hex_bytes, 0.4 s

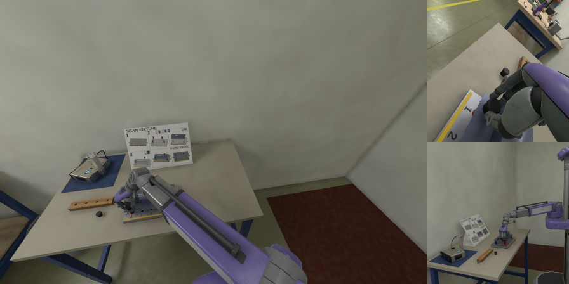R -432 745 396, 0 100 0, -99 0 -17, 17, tips 16 31 122, 24 65 123, 6 62 123, -8 29 64, -17 31 56. Base. Head -16 39. Camera 840, 0 63 77, 100 0 0

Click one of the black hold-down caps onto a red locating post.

7FF7FD82A800800800C847E46C488780D8AB82A8038B783F7FC7FB80E800800800800800800800800
